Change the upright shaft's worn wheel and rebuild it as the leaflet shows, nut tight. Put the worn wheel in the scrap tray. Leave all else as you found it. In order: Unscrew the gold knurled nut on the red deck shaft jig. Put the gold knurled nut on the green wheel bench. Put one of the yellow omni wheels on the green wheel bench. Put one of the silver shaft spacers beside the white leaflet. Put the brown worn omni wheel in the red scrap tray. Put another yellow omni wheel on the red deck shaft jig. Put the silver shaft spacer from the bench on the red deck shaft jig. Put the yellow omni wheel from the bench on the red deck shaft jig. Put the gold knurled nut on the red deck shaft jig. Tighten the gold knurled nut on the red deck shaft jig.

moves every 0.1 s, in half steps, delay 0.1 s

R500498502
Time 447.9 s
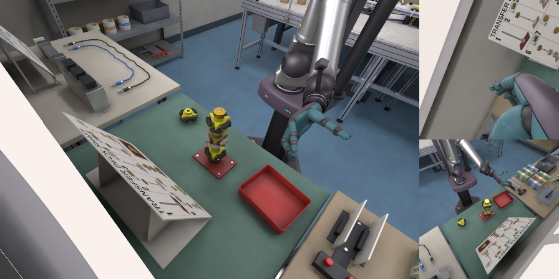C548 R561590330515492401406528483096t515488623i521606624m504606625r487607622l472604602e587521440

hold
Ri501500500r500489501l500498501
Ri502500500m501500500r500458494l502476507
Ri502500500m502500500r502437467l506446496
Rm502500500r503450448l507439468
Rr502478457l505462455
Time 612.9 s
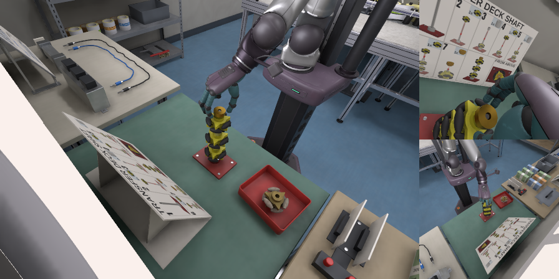C548 R507604371501600501409501458044t515517624i524577625m506577625r490540566l479539559e580498434

R498496504498436502500
R498496504498438500500
R498496504498440500500e455500543
R498496502498440500500
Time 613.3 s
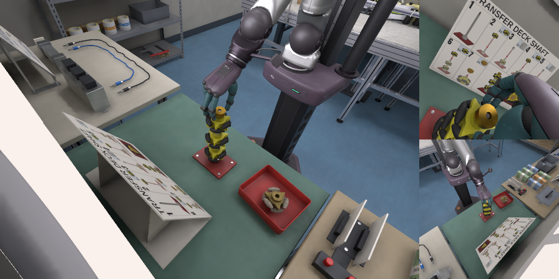C548 R507604371501600501430501429044t515517624i524577625m506577625r490540566l479539559e572497442

R500496502500436500500
R500498500500426500500
R500496500498416500500
R500496500496404500500
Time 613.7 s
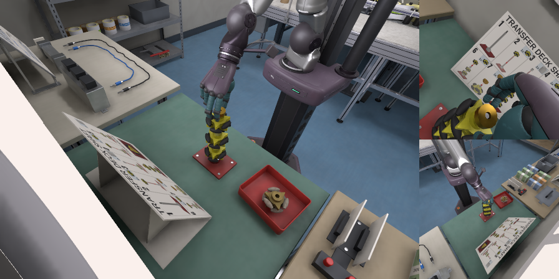C548 R507604371500600502462502408044t515517624i524577625m506577625r490540566l479539559e563499448

R500496502496386500500
R500498502498370500500
R500498504498360500500e378564504
R500500504500356498500
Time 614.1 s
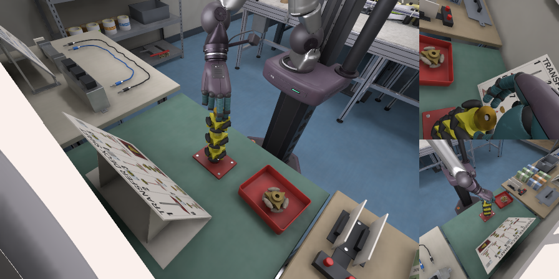C548 R507603370499600500529500404044t515517624i524577625m506577625r490540566l479539559e545506453

R502500504500356498500
R502502504502356500500
R500504506502356500500
R500504506504356500500
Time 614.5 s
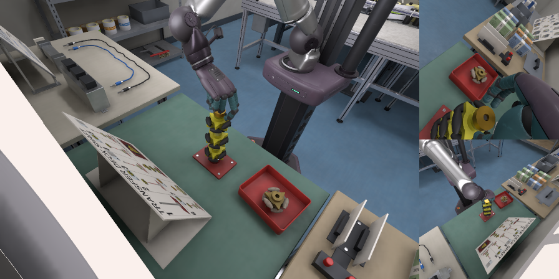C548 R507603370499600498589500455044t515517624i524577625m506577625r490540566l479539559e528519447

R500504504504356500500
R502502504504372500500
R502500502504414500500
hold
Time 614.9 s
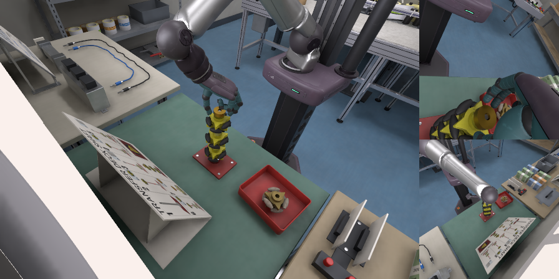C548 R507603370501600498597500525044t515517624i524577625m506577625r490540566l479539559e522528435

hold
hold
R500500504502498502500
hold
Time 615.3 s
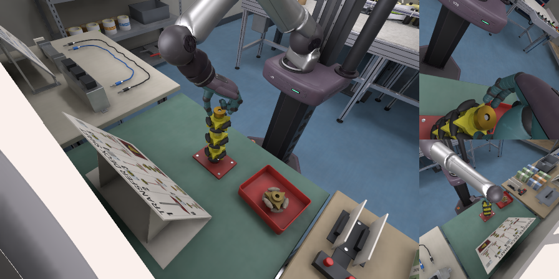C548 R507603371501600500595500531044t515517624i524577625m506577625r490540566l479539559e522529433

R500500502
R502500502t500503500i500497500m500497500
R502500502500502500500t500504500i500496500m500495500
R502500502t500504500i500495500m500495500
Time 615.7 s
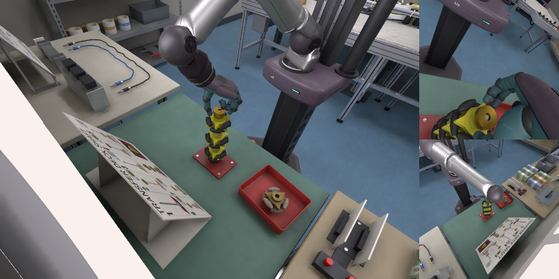C548 R507603371500600500595500531040t515519624i524574625m506574625r490540566l479539559e522529433

R502500502500504500500t500504500i500496500m500495500
Rt500503500i500496500m500495500
R500500502500504500500t500503500i500496500m500495500
Rt500504500i500496500m500495500
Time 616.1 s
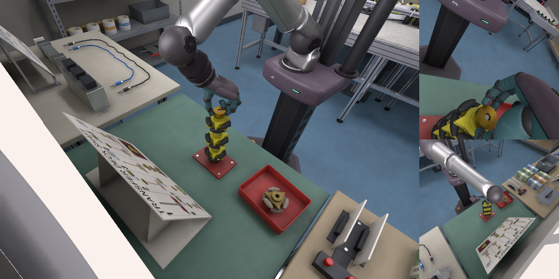C548 R507603371500600500596500530032t515522624i524570625m506569625r490540566l479539559e522529433

R500498502500504500500t500499500i500496500m501500500
Rt500503500i500499500m500498499
R500500502500504500500t501516496i499493498m500491496r500500498l500500498
R500500502498506500500t502525493i498489497m499487495r500500497
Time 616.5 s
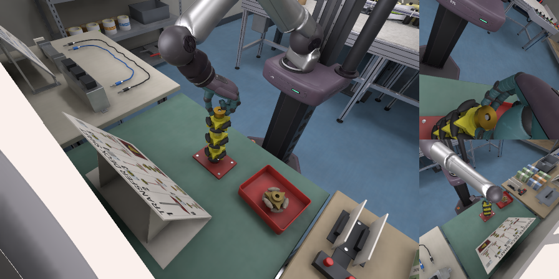C548 R507603371500600501596500528030t515523624i524568625m506568625r490540566l479539559e522529433

R502500502498540500500t502523493r500500497l501500497
R502498500498582502500t502523493i498489497m499486495r500500497
R502498500500618502500r500500497l501501498
R500498500500636500500m500487496r500500497l500500498
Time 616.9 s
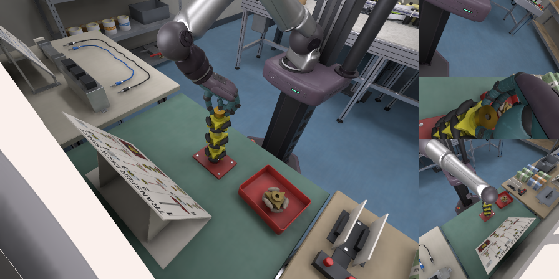C548 R507604371499600500600501502027t516525624i523567625m506567625r490540562l479539556e522527437

R500498500498642500500t501525492i499488496m500487495r500500497l500500498
R500498502498642500500t501526492l500500498
R500498502498642500500t502529490i498486496m499485494r500501497l500501498
R498498502498642500500i498487496l500501498
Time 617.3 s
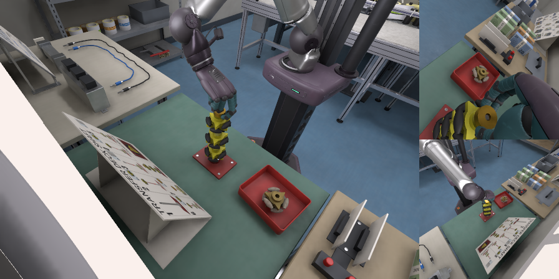C548 R507604370500600501572501430026t515525624i524566625m506567625r490540559l479540554e531516449

R498498502498644500500t503531489i498486496m500484494l500501498
R498500502498642502500t503533487m500483493r500501499
R498498502498628502500l500501499
R500500504500608502500r499501499
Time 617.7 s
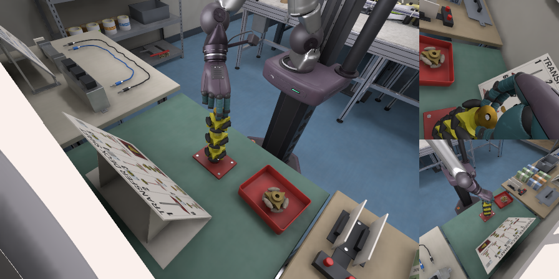C548 R507604370501600501499501400026t516525624i525566625m506567625r490541557l478541551e549504453

R500500504500592502500
R500500504500582502500
R500498504500572502500t502532488i497485495r500502500
R500498502500566500500
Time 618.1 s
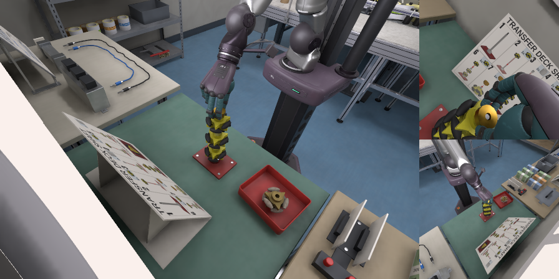C548 R507604370500600501448500414025t516526624i525566625m506567625r490542556l478542551e565498447

R500500502500562500500e553496456
R500500504500560500500
R500500504500562502500
R500500504500566500500e543504453
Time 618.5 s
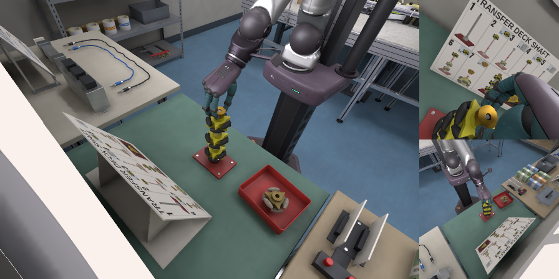C548 R507604370500600500422500437026t516526624i524566625m506567625r490543556l478542551e575497440

R500498504500570500500
R498498504500572502500
R498498504500584502500
R500498504500606502500
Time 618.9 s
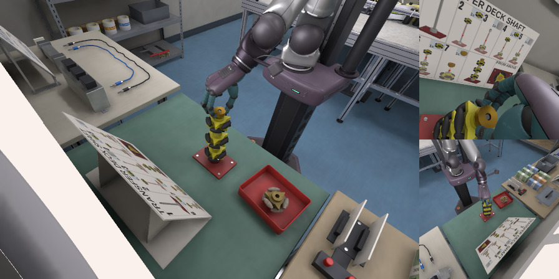C548 R507604370500600500404500471026t516526624i524566625m506567625r490543556l478542551e581498432

R500498506500626500500
R500498506500638500500
R500498506500642500500
R502498504500644500500
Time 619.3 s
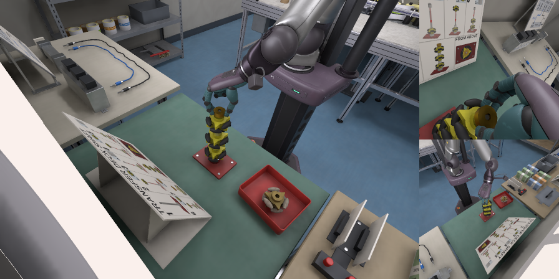C548 R506604370500600499408500539026t516526624i524566625m506567625r490543556l478542551e585503418

R502500504500644500500
R502500504500644500500
R502500504500642498500
R502500504500642498500
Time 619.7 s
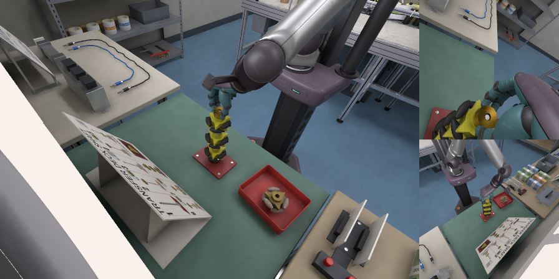C548 R506604371498600500465500594026t516526624i524566625m506567625r490543556l478542551e582514400

R502498502500618496500
R502498502498576496500
hold
hold
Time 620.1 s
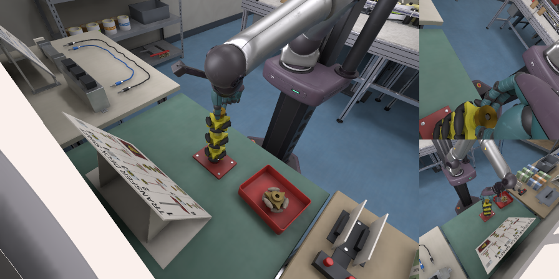C548 R507604371499600500526500597026t516526624i524566625m506567625r490543556l478542551e571524391

hold
R502498502500500500500
hold
hold
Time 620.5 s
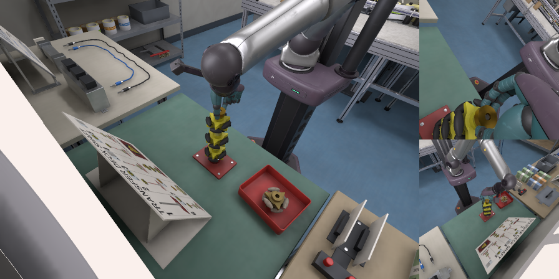C548 R507604371499600500528500596026t516526624i524566625m506567625r490543556l478542551e571524391

Rt501525492i498489497m500487495
Rt500509498i499496499m500495499
R502498504498496498500t500499500i500501500m500501500
R502500502498488498500t500497500i500503500m500503500
R502500502498450500500t500496500i500505500m500505500
R500500502500410500500t499492500i500510500m500510500r500498503l501498502
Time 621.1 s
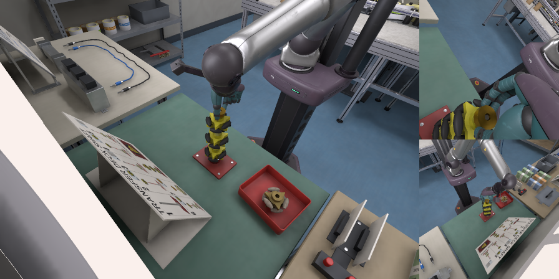C548 R507604371500600500524500597031t516522624i524569625m506569626r490543556l478542551e572523391

R500498504500376500500i500508500m500507500r500499503l501497503e560438554
R498498504500360500500t499497500i500504500r500498506l500499504
R498498502500356500500r500499503l500499503
R500498502500354500500i500499500m500499500
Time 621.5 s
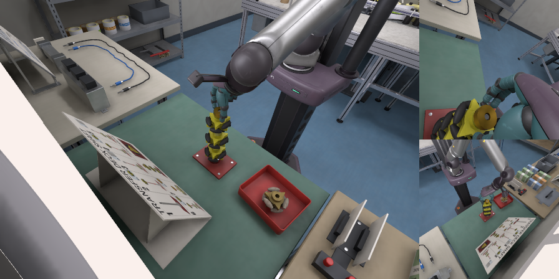C548 R507604371500600500469500595046t515516624i524577625m506577626r490542560l479539554e580516398

R502498500500354502500t500501500r500500502l500500502
R502498500500354502500l501500502
R502500500500354502500r500500502
R502500502500358500500r500500502l501500502
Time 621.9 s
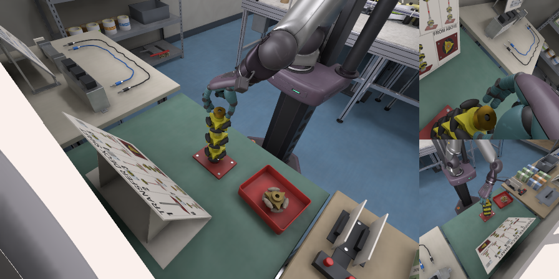C548 R506604371500600500410500543044t515517624i524576625m506576626r490541563l478539557e585504415

R504498502500378500500
R502496502498402502500l500500502
R502496502498420502500r500499501
R500498502498430502500
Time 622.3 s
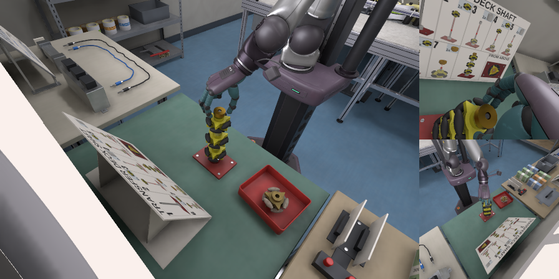C548 R507604371501600501404501473044t515517624i524576625m506576626r490541565l479539559e582498430

R498498502498434500500
R498496504498438500500
R498496504498440500500e453500547
R500496504498440500500
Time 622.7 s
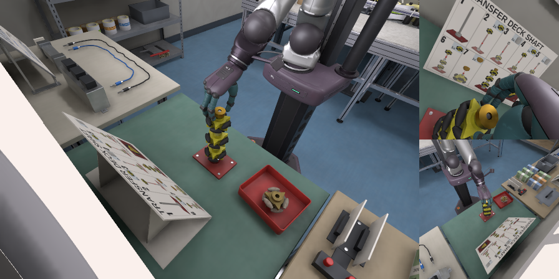C548 R507604371500600501421501439044t515517624i524576625m506576626r490540566l479539560e576497438

R500496502498438500500e453504537
R500498502498430500500
R500498500498420500500
R500496500498410500500
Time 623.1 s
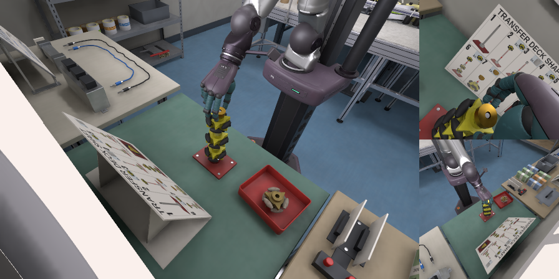C548 R507604371500600501446501416044t515517624i524576625m506576626r490540566l479539560e568498445

R500496500498394500500
R500496500498378500500
R500498502498364500500
R500500504498358500500
